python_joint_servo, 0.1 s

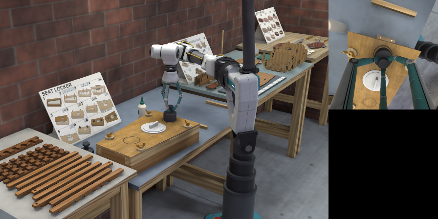R joints 94 74 -72 135 -79 102 123, 317 -243 158, 0 0 -100, -50 87 0, 14, tips 0 -14 199, 12 7 199, -12 7 199. Torso joints 280. Base. Camera 671 1744 971, -15 -92 -37, -99 16 1
arm.servo_j([1.641, 1.285, -1.262, 2.362, -1.374, 1.774, 2.146])
arm.gripper.move(0.014)
arm.move_thumb(0.000, -0.014, 0.199)
arm.move_index(0.012, 0.007, 0.199)
arm.move_middle(-0.012, 0.007, 0.199)
torso.move(0.280)
base.move(0.000, 0.000, 0.000)

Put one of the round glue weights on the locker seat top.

arm.servo_j([1.649, 1.278, -1.256, 2.362, -1.364, 1.784, 2.155])
arm.gripper.move(0.015)
arm.move_thumb(0.000, 0.005, 0.193)
arm.move_index(-0.016, -0.009, 0.186)
arm.move_middle(0.015, -0.008, 0.187)
